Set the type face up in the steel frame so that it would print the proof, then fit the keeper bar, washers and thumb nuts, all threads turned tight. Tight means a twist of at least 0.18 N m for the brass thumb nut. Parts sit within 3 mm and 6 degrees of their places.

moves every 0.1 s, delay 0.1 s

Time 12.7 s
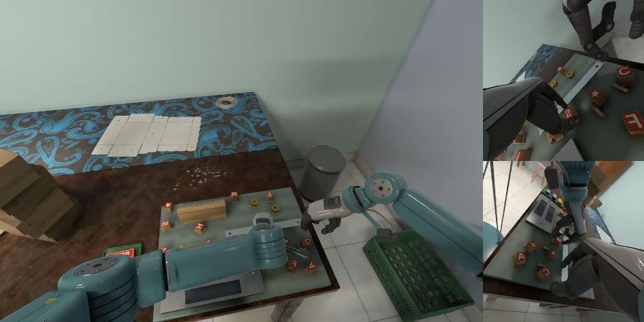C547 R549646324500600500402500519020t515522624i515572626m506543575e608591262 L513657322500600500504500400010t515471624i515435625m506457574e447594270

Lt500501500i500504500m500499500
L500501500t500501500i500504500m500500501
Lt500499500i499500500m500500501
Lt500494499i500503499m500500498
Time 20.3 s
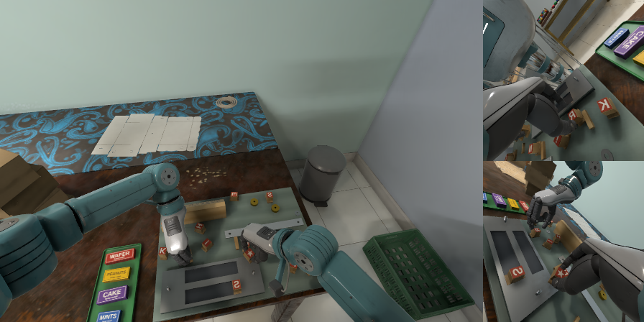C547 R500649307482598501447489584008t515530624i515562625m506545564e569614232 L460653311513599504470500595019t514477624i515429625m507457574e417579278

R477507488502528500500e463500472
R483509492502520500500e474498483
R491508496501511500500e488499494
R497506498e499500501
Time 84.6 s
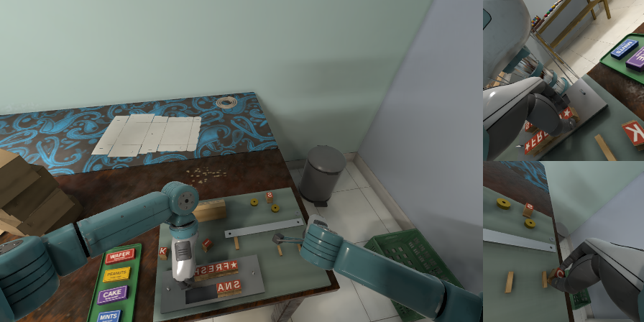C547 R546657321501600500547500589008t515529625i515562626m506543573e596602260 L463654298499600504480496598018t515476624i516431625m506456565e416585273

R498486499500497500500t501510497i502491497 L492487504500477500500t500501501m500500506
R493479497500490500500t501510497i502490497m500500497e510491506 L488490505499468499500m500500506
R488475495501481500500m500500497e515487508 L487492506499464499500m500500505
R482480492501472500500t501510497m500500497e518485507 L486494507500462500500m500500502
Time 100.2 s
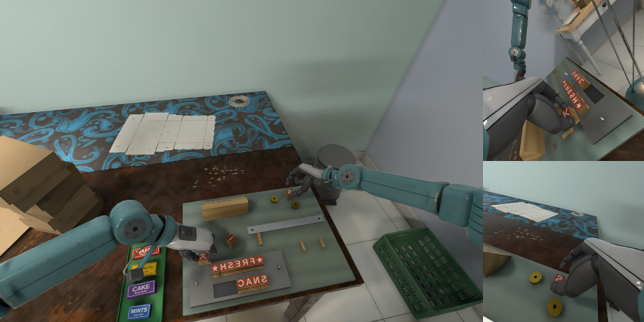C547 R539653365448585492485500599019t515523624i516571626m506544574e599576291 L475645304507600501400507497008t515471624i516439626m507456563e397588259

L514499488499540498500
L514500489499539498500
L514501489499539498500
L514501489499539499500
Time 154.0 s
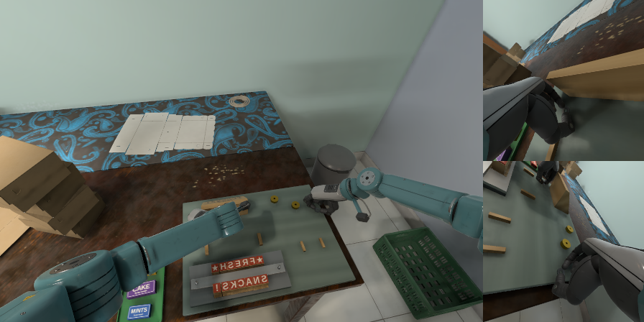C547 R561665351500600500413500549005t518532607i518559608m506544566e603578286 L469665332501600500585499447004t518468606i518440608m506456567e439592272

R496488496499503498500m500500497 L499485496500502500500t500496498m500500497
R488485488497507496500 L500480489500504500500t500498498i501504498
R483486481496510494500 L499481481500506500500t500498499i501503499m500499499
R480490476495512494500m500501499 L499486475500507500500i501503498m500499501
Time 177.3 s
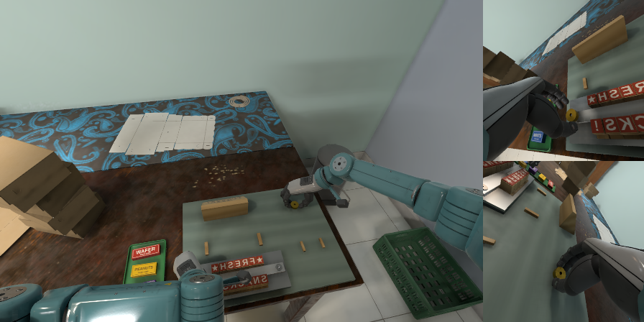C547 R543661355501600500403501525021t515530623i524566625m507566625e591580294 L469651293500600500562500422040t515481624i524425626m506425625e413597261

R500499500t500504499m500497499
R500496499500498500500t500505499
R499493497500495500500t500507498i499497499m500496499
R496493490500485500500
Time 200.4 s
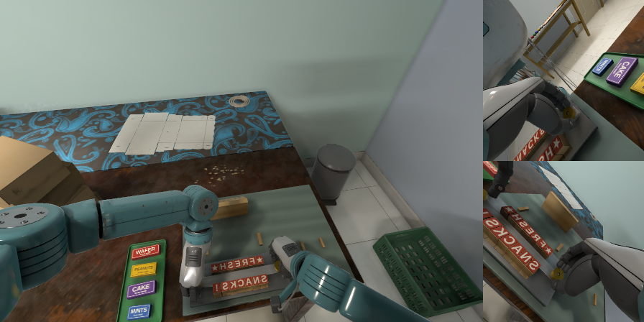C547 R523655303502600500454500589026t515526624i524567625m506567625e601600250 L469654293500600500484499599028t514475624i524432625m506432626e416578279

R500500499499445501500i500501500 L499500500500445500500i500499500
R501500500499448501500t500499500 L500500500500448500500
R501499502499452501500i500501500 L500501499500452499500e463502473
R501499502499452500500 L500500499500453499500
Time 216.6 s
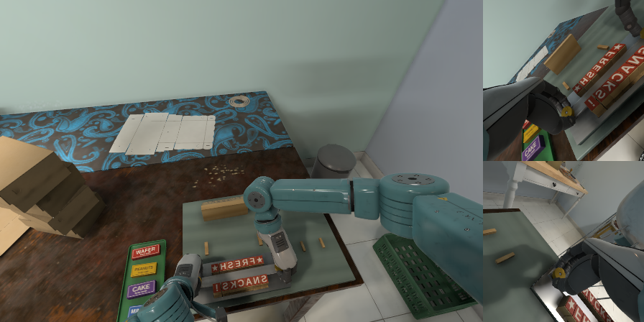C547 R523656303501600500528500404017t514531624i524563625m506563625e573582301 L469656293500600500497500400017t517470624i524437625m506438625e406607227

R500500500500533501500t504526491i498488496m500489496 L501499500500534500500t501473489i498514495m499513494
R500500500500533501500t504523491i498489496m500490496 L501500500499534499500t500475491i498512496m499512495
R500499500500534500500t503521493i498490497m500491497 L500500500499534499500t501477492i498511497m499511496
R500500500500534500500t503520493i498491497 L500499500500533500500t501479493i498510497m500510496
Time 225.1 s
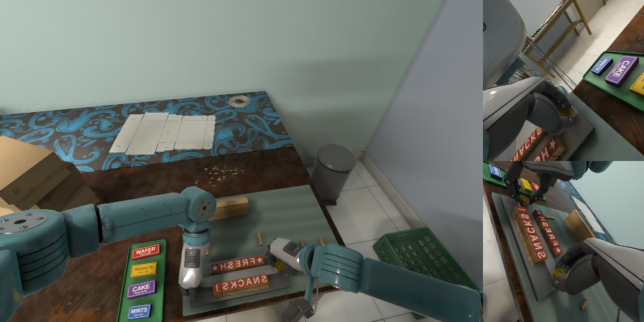C547 R523656303500600500435500576018t515530624i524563625m506563625e605596256 L469656293500600500505500600017t517470624i524439625m505437625e423578281

L503500499500508500500
L503500499500506499500
hold
Lt491472488m501514494
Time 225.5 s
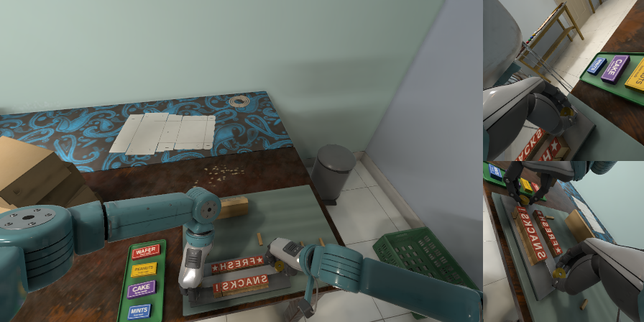C547 R523656303500600500435500576018t515530624i524563625m506563625e605596256 L469656293500600500512500599017t517470624i524439625m505437625e424577282

hold
hold
L502500499500503500500m500513494
L502500499500505500500
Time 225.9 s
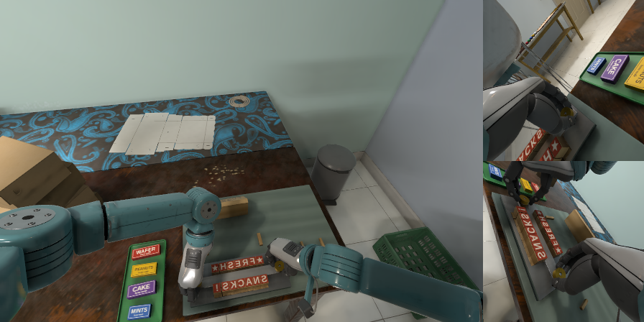C547 R523656303500600500435500576018t515530624i524563625m506563625e605596256 L469656293500600500512500599017t516470624i524439625m507437625e425577282

L502500499499508500500
L502500499499509500500
hold
L503499499500503499500
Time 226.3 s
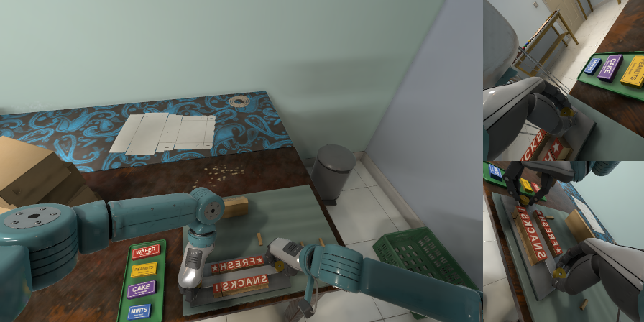C547 R523656303500600500435500576018t515530624i524563625m506563625e605596256 L469656293500600500522501598018t516470624i524439625m507436625e427577282

hold
L501500499
Lt500474490i498511496m498513495
L500500500500500500500
hold
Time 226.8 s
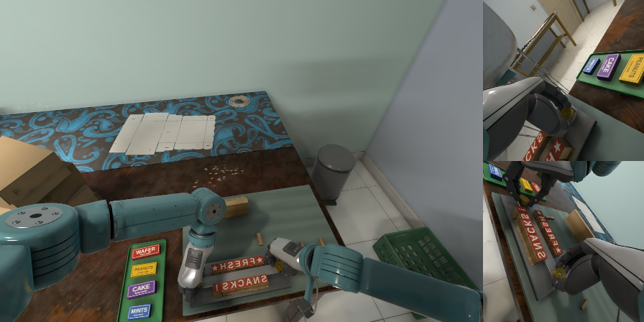C547 R523656303500600500435500576018t515530624i524563625m506563625e605596256 L469656293500600500522500597017t509469623i524438625m507436625e427577282

Lt502474490m499514494
hold
Rt500520494i498491497m501493498 L500500500500500500500t503474490
hold
Lt504473490i497511496
hold
Rt500514496i499493498m500495498 Lt503481494i498508497m500510496
Rt500504499i500498499m500498499 Lt501494498i500503499m500503499
Rt500499500i500501500m500501500 Lt500501500i501500500m500499500
Rt500499500i500501500m500501500 Lt499501500i501499500m500499500
Rt500498500i500502500m500502500 Lt499501500i500498500m500498500
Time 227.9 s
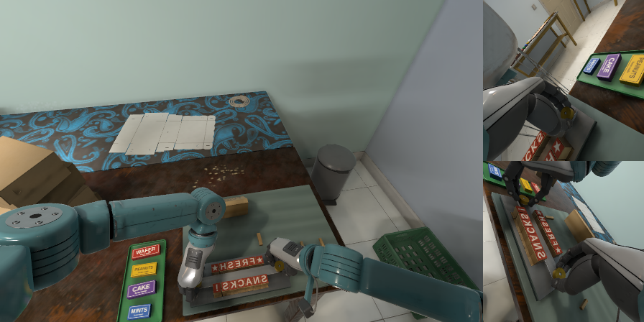C547 R523656303500600500435500576023t515527624i524565625m507565625e605596256 L469656294500600499522501598022t509472624i525437625m506434625e427577282

Rt500498500i500503500m500503500 Lt499502500i500497500m500498500
Rt500496500i500504500m500504500 Lt500504500i500496500m500496500
Rt500497500
Lt502503500m500498500
Lt504501500i499498500
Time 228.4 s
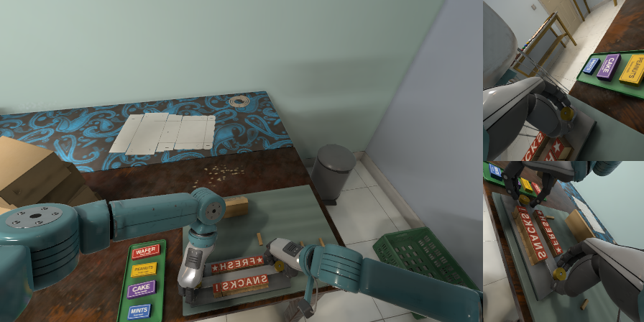C547 R523657303500600500435500576030t515524624i524568625m507569625e605596256 L469656294500600499522500598029t509476624i525433625m506431625e427577282

Lt505500500
R500499500500500499500 L501500499
Ri500501500 L501499498500499500500t503500501
R500499500 L501499499500496500500
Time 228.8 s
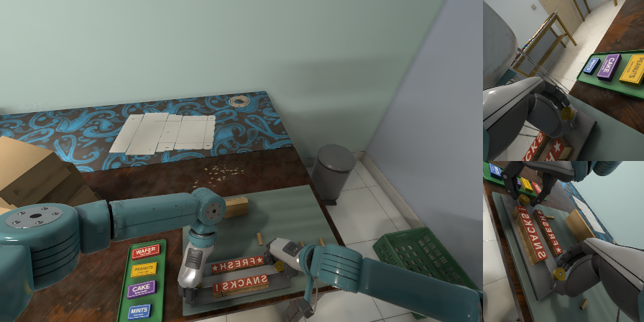C547 R523656303501600500435500576030t515524624i524569625m507569625e605596257 L469656293500600500522500598030t514476624i524431625m506431625e426577282

L500500500500493500500
Rt500501500 L499501500500491500500
L499501500500492500500
L500500500500495500500
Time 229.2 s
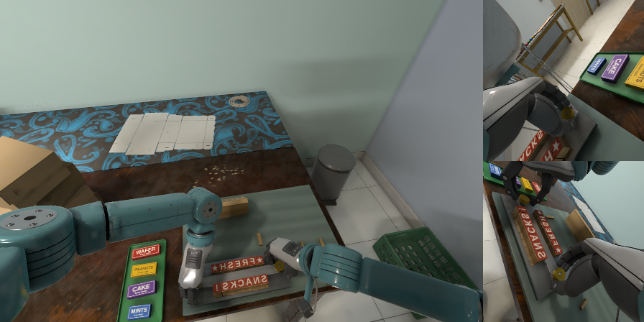C547 R523656303501600500435500576030t515524624i524569625m507569625e605596257 L469656293500600500511500599030t515476624i524431625m506431625e424578281

hold
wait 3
Rt500503500i500497500m499497500 Lt500496500i500502501m500503500
R500500500500500501500t500505500i500495500m499495500 L500499501501500500500t500494500i500503501m500505500
Rm500495500 Li500504500
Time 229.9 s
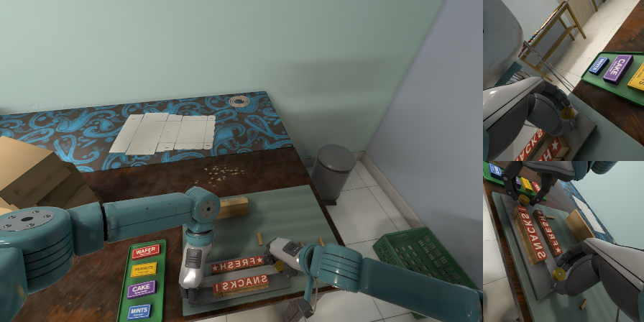C547 R523656303500600500435500576025t515527624i524567625m506567625e605596257 L469656293500600500509500600025t515473625i524433626m506433625e424578281

R501500500499501500500t500505500i500495500m500495500 Lt501500500i500506500m500505500
R500500500499502500500t500499500i500495500m500499500 Lt501494498i499504499m500502499
R500500500500504500500t501506498i499497499m500496498 Lt502481494i498508498m500508497
R500500500500509500500t502522493i498491497m499489496 L500501500t503470488i498513495m499512494
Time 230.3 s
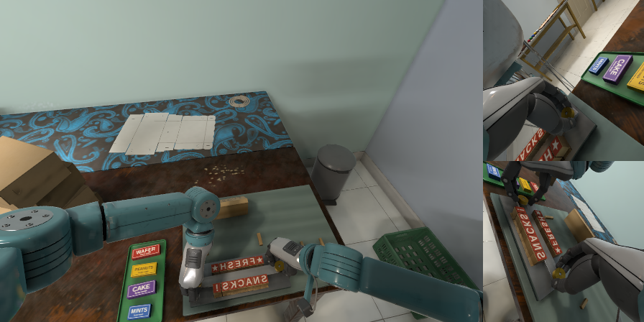C547 R523656303500600500438500578021t515528625i524563626m506565626e605596256 L469656293500600500509500600020t515471624i524436625m506435625e424578281

R500500500500513500500t503529489i498488495m499487494 Lt502474491i498512496m499511495
R500499500500515500500 Lt501482494i499508497m500508496
R501499501501515500500t505530488i498487495m500485493 Lt501479493i498509497m500510496
R501499501501515500500t506532486i497486495m500484492 Lt502477492i498510497
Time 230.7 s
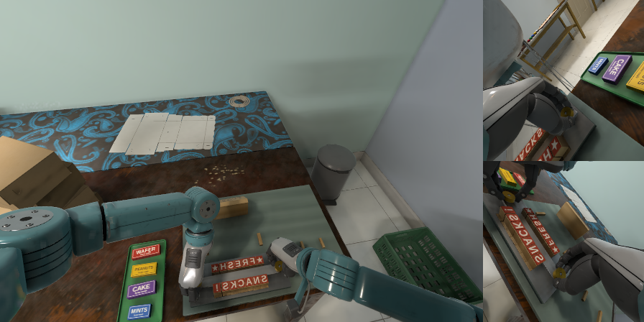C547 R523656303499600500457500590017t512531624i525562625m506564625e601601251 L469656293500600500509500600019t516470624i524437625m506436624e424578281

R501499501500514499500t508535484i496484494m499482491 Lt502474490i498511496m500511495
R501499501500512499500t509533485i496485495m499483492
R501499501500509500500t510531486i497486495 Lt502475491
R502499501500506500500t511530487i498487495m499483492 Lm499511496
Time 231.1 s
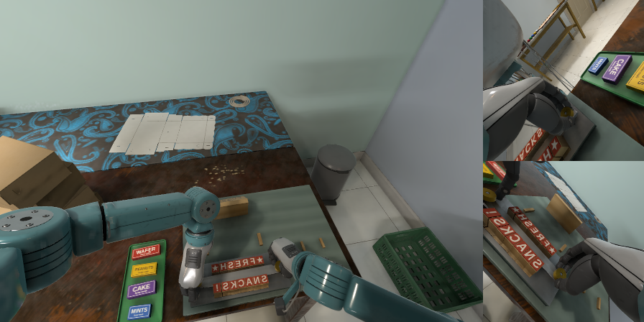C547 R523656303499600499470500595017t510531623i524562625m507565625e597604247 L469656293500600501509499600018t516470624i524437625m507436624e424578281

Rt511528489i498488496m498484493
Rt512526490i497489496m498485493
Rt512525490i497490496 Lt501476491i499510497
Rt512524491m499486494
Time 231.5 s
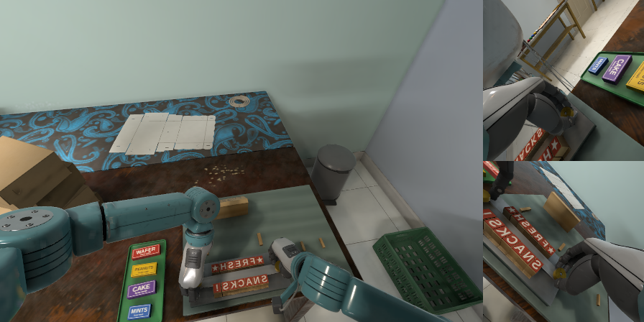C547 R523656303499600499472501596017t511531624i525562625m506565625e596605246 L469656293500600501509499600018t515470624i524437625m506436625e424578281

R501500501501501499500 Lt501477492i499509497m500510496
R501500501501503499500 Li498509497
R501499501500506500500t511525490 Lt500478492
R501499501500508500500t511526490i497489496
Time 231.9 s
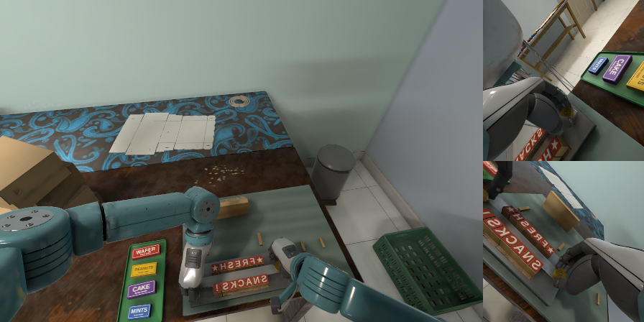C547 R523656303500600500476500597017t512531624i525562625m506565625e595605245 L469656294500600501509499600018t515470624i524437625m506436625e424578281

R501499501500507500500
Rt511527489i497488496m500485494
R501499501500502500500
Rt512527489i497487496
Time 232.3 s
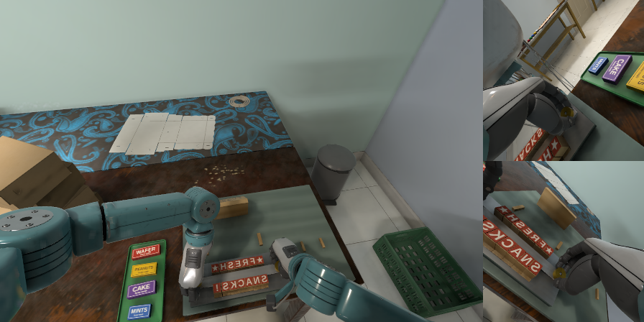C547 R523656303500600500481500598017t512531624i525562625m507565625e593606244 L469656293500600501509499600018t515470624i524437625m506436625e424578281

Rm499485493
R501500501500501500500
R500500501500503500500
R500499500500505500500t510526490i496487495m499487494
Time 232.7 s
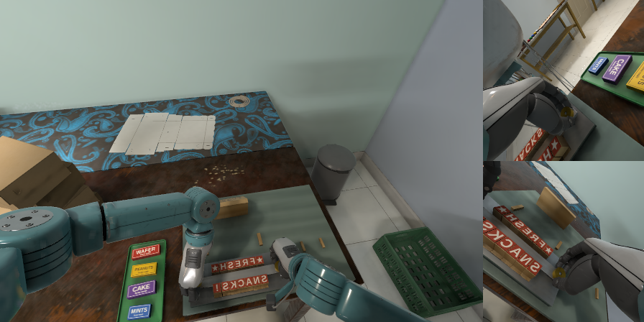C547 R523656303499600500484500599017t514530624i525562625m506564625e593607244 L469656294500600501509499600018t515470624i524437625m506436625e424578281

R500499500500507500500
R501500500500509499500
hold
R501499500500503500500
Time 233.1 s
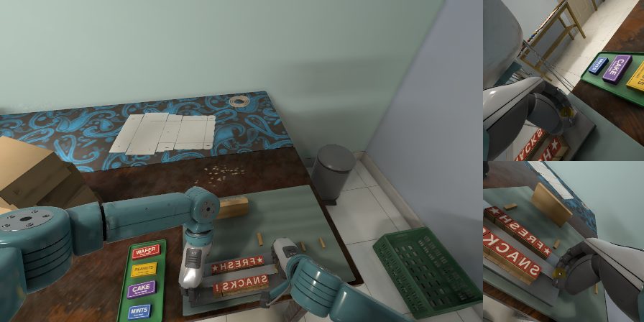C547 R523656303500600500492500600018t514530624i524563625m506564625e590608242 L469656294500600501509499600018t515470624i524437625m506436625e424578281

Rt510527489
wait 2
Rt506514496i499493498m500493498 Lt500489497i499504499m500505498
Rt500499500i500499500m500499500 Lt501500500i500501500m500501500
Ri500501500m500501500 Lt500501500i500499500m500499500
Rt500499500i499502500m500501500 Lt500501500i500498500m500498500
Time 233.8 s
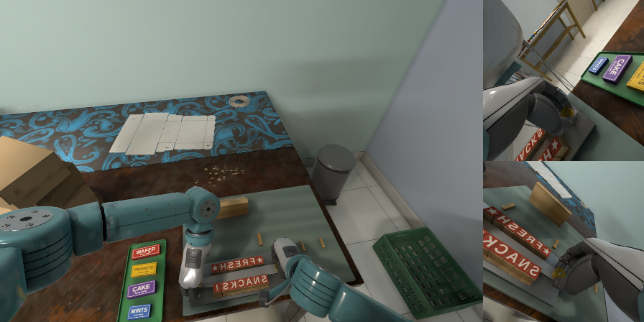C547 R523656303500600500492500600021t514528624i525564625m506565626e589608242 L469656293500600500509500600022t516472624i524436625m506435625e424578281

Rt501499500i499502500m500502500 L500501500t499501500i500498500m500497500
R500500500t501498500i499502500m500503500 Lt500502500i500497500m500497500
Rt501491500i500508500m500508500 Lt500509500i500492500m500492500
Rt501486500i500515500m500513500 Lt500515499i500487500m500488500
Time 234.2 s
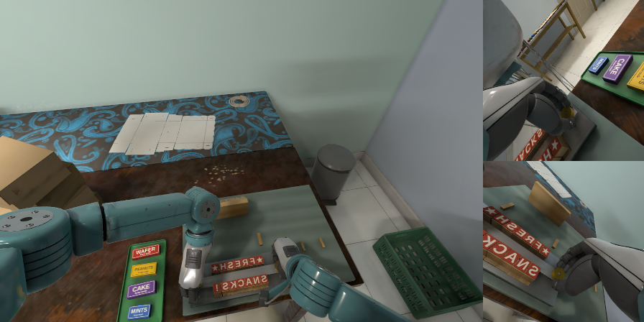C547 R523656303500600500493500600028t514525624i524568626m506569625e589608242 L469656293500600500509500600029t515475624i524432625m506431625e424578281

Rt501489500i500512500m500510500 Lt500511500
Ri500506500m500506500
Rt500498500 Lt500501500
hold
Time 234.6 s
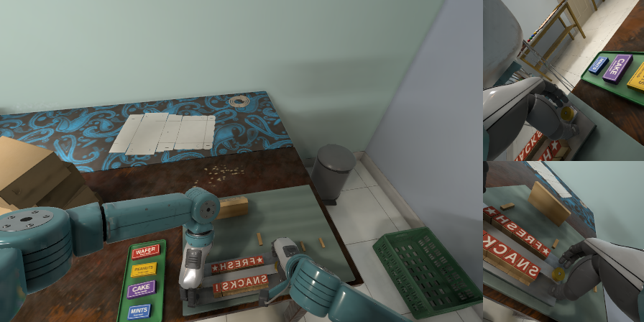C547 R523656303500600500493500600050t515514624i524579626m506579626e589608242 L469656293500600500509500600050t515486624i524421625m506420625e424578281

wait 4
R500498500 L500497500
R500493500e502499504 L500491500
R501484501500498500500e505497507 L498483499
R503476502500495500500e508495510 L496473498
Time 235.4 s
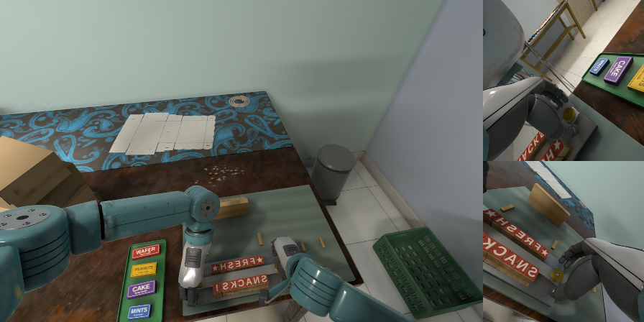C547 R523653303500600500492500600050t515514624i524579626m506579626e590608243 L469653293500600501509499600050t515486624i524421625m506420625e422576282

R507472505500489500500e519489514 L490468493
R513473509500480500500e533478522 L482468488
R517476512500473500500 L477473484
R519480513500469500500 L478480485
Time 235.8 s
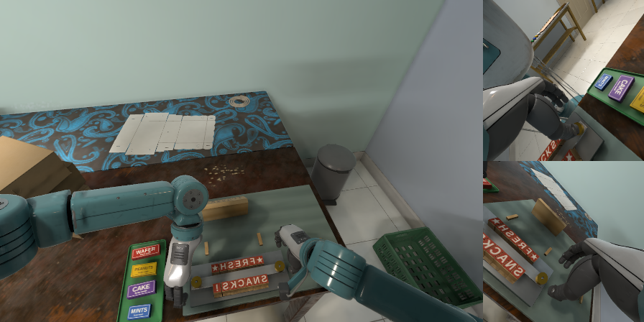C547 R528641306500600500466500594050t515514624i524579626m506579626e603599252 L462640289500600501509499600050t515486624i524421625m506420625e410570281

R518484513500471500500 L482487488
R515488511500476500500 L488492492
R511492508499482501500 L494496495
R508496505499488501500
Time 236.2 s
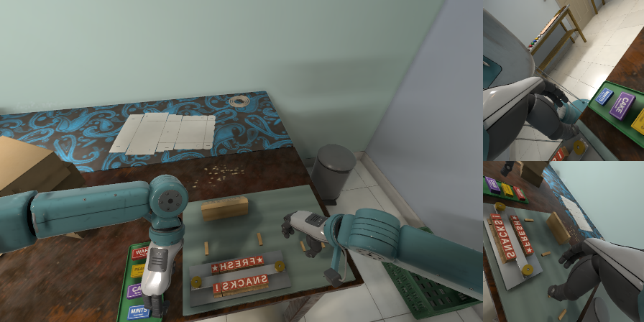C547 R535636311500600500433500574050t515514624i524579626m506579626e615584260 L456636285500600501509499600050t515486624i524421625m506420625e403568278

R505498503500493500500
L500500500
hold
hold
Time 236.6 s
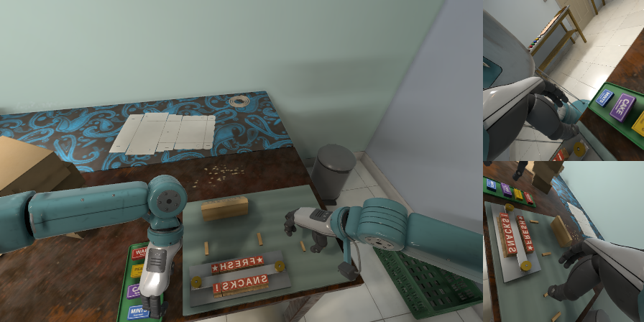C547 R536635312500600500430500571050t515514624i524579626m506579626e617581261 L456635285500600500509500600050t515486624i524421625m506420625e403568278

hold
hold
hold
hold
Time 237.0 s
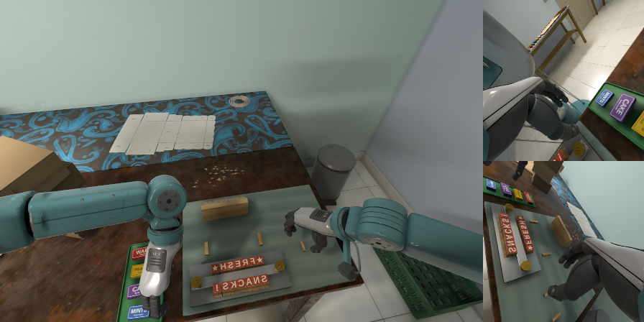C547 R536635312500600500430500572050t515514624i524579626m506579626e617581261 L456635285500600500509500600050t515486624i524421625m506420625e403568278

hold
hold
hold
hold
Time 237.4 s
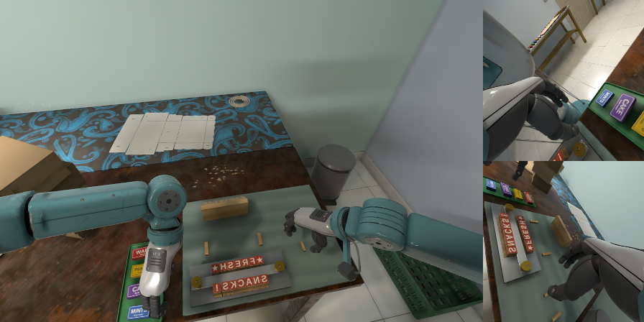C547 R536635312500600500430500572050t515514624i524579626m506579626e617581261 L456635285500600500509500600050t515486624i524421625m506420625e403568278

done
